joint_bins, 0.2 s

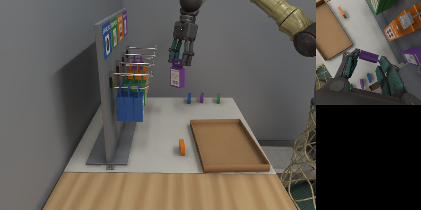R joints 159 51 19 110 -62 -59 23, 701 -407 240, 25 5 -97, 15 -99 -1, 55. Torso joints 554. Camera 1418 489 522, -52 -76 -38, -83 56 -1

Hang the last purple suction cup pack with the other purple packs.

139 119 109 126 125 127 185 120 128
